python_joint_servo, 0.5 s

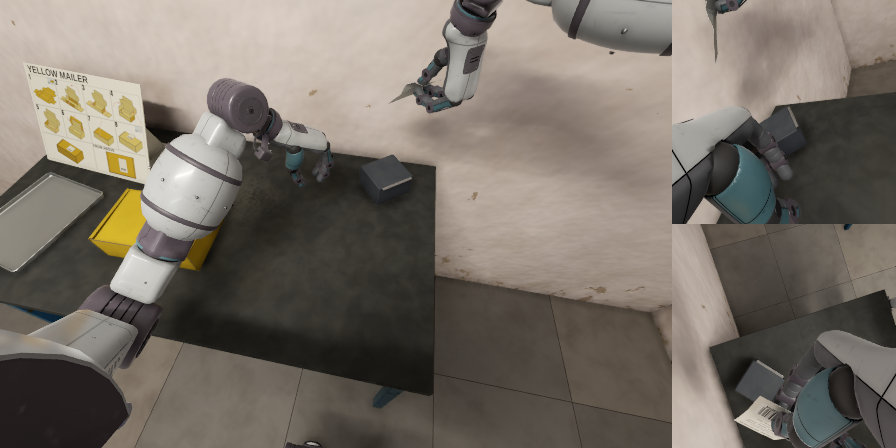R joints 112 36 -99 98 92 -73 -156, 755 -50 1166, 61 48 -64, -50 -40 -77, 0, tips 22 48 152, 30 64 154, 6 64 154. L joints 33 27 -13 112 51 -89 -20, 632 180 975, 1 0 -100, -66 75 -1, 24, tips 21 -36 154, 29 -80 154, 6 -80 155. Torso joints 548. Base. Head 11 54. Camera 127 14 1517, 57 12 -81, 20 -98 0
right.servo_j([1.950, 0.626, -1.735, 1.718, 1.607, -1.278, -2.716])
right.gripper.move(0.000)
right.move_thumb(0.022, 0.048, 0.152)
right.move_index(0.030, 0.064, 0.154)
right.move_middle(0.006, 0.064, 0.154)
left.servo_j([0.584, 0.479, -0.225, 1.948, 0.889, -1.546, -0.343])
left.gripper.move(0.024)
left.move_thumb(0.021, -0.036, 0.154)
left.move_index(0.029, -0.080, 0.154)
left.move_middle(0.006, -0.080, 0.155)
torso.move(0.548)
base.move(0.000, 0.000, 0.000)
head.move(0.200, 0.950)

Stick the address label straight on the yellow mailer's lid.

right.servo_j([1.949, 0.624, -1.736, 1.718, 1.606, -1.278, -2.714])
right.move_thumb(0.023, 0.055, 0.150)
right.move_index(0.029, 0.059, 0.152)
right.move_middle(0.006, 0.061, 0.153)
left.servo_j([0.583, 0.480, -0.223, 1.947, 0.891, -1.545, -0.345])
left.move_thumb(0.022, -0.036, 0.154)
base.move(-0.004, 0.013, 0.000)
